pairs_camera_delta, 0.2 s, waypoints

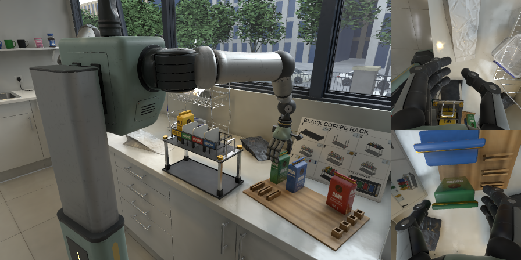R 403 117 1160, 1 94 34, -81 21 -55, 103, tips 0 -61 145, 23 59 147, 0 60 147, -23 60 147. L -292 -166 1484, 1 94 34, 72 -24 65, 21, tips 0 20 145, 23 -18 146, 0 -18 147, -23 -18 147. Base. Camera 661, -2 -94 -34

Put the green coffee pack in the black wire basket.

R: position x=+1 y=+18 z=+7 rotation rx=+0.2 ry=+0.0 rz=-0.2 grip=+1 thumb thumb_x=+0 thumb_y=+0 thumb_z=+0 index index_x=+0 index_y=+0 index_z=+0 middle middle_x=+0 middle_y=+0 middle_z=+0 ring ring_x=+0 ring_y=+0 ring_z=+0 | L: position x=+0 y=+0 z=+0 grip=+1 thumb thumb_x=+0 thumb_y=+1 thumb_z=+0 index index_x=+0 index_y=+0 index_z=+0 middle middle_x=+0 middle_y=+0 middle_z=+0 ring ring_x=+0 ring_y=+0 ring_z=+0 | base forward=+0 left=+0 turn_left=+0.0
